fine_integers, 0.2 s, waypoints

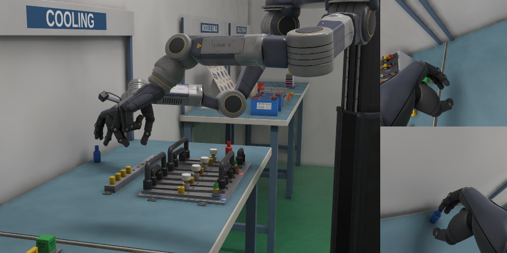R 654 -367 93, 27 -12 -95, 32 -92 21, 38, tips 15 20 125, 24 73 126, 6 73 125, -10 40 66, -22 39 60. L 622 187 197, 0 0 -100, -100 1 0, 26, tips 15 -26 124, 24 -67 126, 7 -68 126, -9 -40 65, -22 -38 59. Base. Camera 788 1361 440, -24 -95 -18, -97 25 0
65414,-36674,9283,28986,5260,3712,3813,1488,2007,12490,2371,7301,12553,640,7339,12538,-966,4004,6561,-2154,3921,5987,62233,18699,19746,-22089,22263,-3,2639,1509,-2585,12440,2398,-6697,12572,682,-6752,12550,-948,-3989,6535,-2153,-3848,5923,0,0,0

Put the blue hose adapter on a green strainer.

66872,-40153,8308,28817,4072,3967,3798,1500,2013,12492,2374,7295,12555,635,7256,12532,-967,4005,6487,-2126,3897,5903,62195,18727,19760,-22137,22196,-39,2732,1526,-2666,12443,2400,-6692,12574,680,-6758,12547,-949,-3989,6516,-2121,-3857,5780,3,-58,-4
